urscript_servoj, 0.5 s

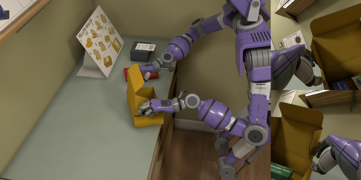R joints 65 44 -75 97 -52 -18 127, 567 -40 911, 47 55 -69, 70 24 67, 21, tips 14 32 123, 24 67 125, 7 69 125, -10 40 66. L joints 13 21 -15 124 -24 -44 59, 501 179 918, 64 -12 -76, -76 -29 -59, 38, tips 15 -21 124, 24 -74 126, 6 -73 125, -10 -40 66. Torso joints 463. Base. Camera 419 1296 1921, 9 -79 -61, -100 -8 -4
servoj([1.1388, 0.7704, -1.3050, 1.6984, -0.9163, -0.3076, 2.2117]) # right
rq_move(199) # right
set_thumb([0.014, 0.032, 0.123]) # right
set_index([0.024, 0.067, 0.125]) # right
set_middle([0.007, 0.069, 0.125]) # right
set_ring([-0.010, 0.040, 0.066]) # right
servoj([0.2333, 0.3630, -0.2595, 2.1655, -0.4275, -0.7701, 1.0211]) # left
rq_move(155) # left
set_thumb([0.015, -0.021, 0.124]) # left
set_index([0.024, -0.074, 0.126]) # left
set_middle([0.006, -0.073, 0.125]) # left
set_ring([-0.010, -0.040, 0.066]) # left
set_torso([0.463])
set_base([0.000, 0.000, 0.0000])

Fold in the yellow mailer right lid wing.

servoj([1.1316, 0.7639, -1.3056, 1.6920, -0.9259, -0.2991, 2.2130]) # right
rq_move(108) # right
set_thumb([0.018, -0.001, 0.125]) # right
set_index([0.025, 0.071, 0.126]) # right
servoj([0.2120, 0.3082, -0.2579, 2.1417, -0.5171, -0.7011, 1.0473]) # left
rq_move(154) # left
set_thumb([0.016, -0.020, 0.124]) # left
set_index([0.024, -0.073, 0.125]) # left
